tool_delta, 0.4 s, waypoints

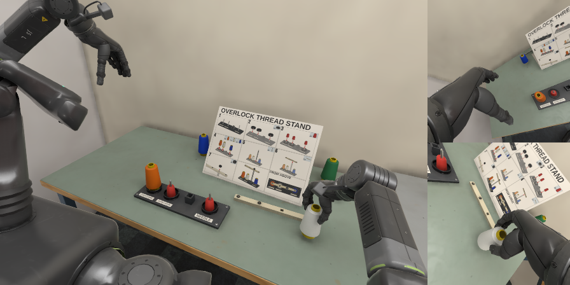R 301 490 489, 0 100 0, -20 0 98, 39, tips 15 18 124, 24 73 125, 6 72 125, -10 40 60, -21 39 54. L -296 153 696, 0 100 0, -32 0 -95, 96, tips 15 12 123, 21 -106 124, 4 -106 125, -13 -107 122, -28 -104 102. Base. Camera 1333, 1 47 88, 100 -1 0

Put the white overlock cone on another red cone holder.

R569573480500500500486t502523495i499488497m500489496r500502496l500501497 L500500500500500500500
